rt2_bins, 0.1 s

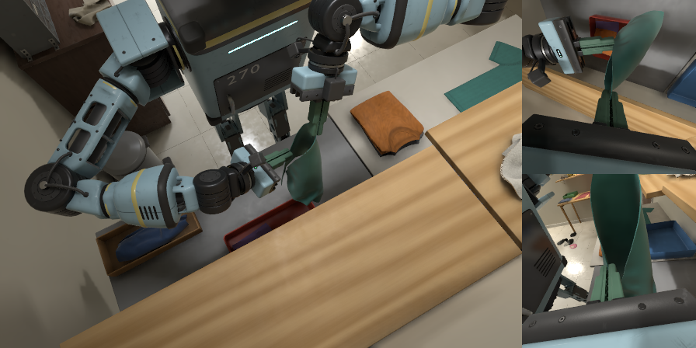R 332 -64 352, -15 90 -41, 99 16 0, 2. L 359 -12 472, 42 -34 -84, 15 94 -30, 2. Base. Camera 610 -234 1045, -35 13 -93, 47 88 -6

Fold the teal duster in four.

0 128 128 128 128 128 128 248 128 128 128 128 128 128 249 128 128 128
